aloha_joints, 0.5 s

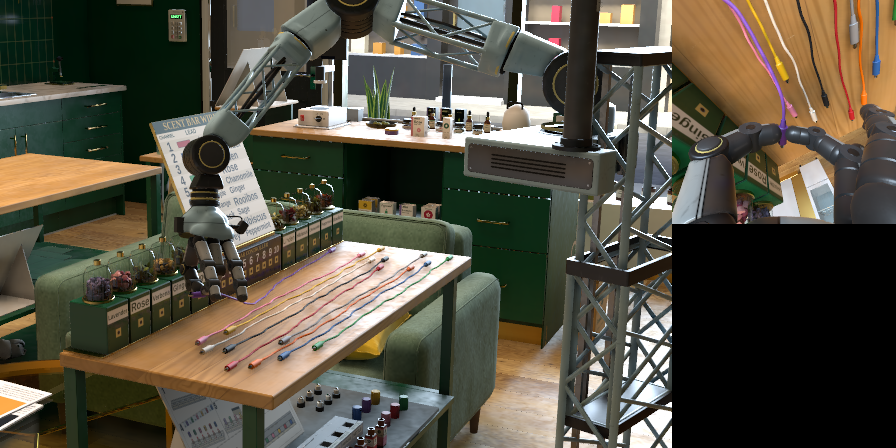R joints -27 69 36 82 -30 37 -102, 516 631 971, -18 20 -96, -96 20 21, 4, tips 0 -15 159, 30 105 171, 0 12 160, -30 108 170. Torso joints 753. Base. Camera -1015 1937 1569, 65 -73 -22, -74 -67 2
[-0.465, 1.200, 0.621, 1.433, -0.518, 0.651, -1.775, 0.03, 0.000, -0.015, 0.159, 0.030, 0.105, 0.171, 0.000, 0.012, 0.160, -0.030, 0.108, 0.170, 0.753, 0.000, 0.000, 0.000]

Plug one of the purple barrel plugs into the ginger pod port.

[-0.397, 1.174, 0.607, 1.516, -0.391, 0.554, -1.566, 0.00, 0.000, -0.002, 0.150, 0.030, 0.100, 0.173, 0.000, -0.010, 0.146, -0.030, 0.108, 0.170, 0.753, 0.000, 0.000, 0.000]
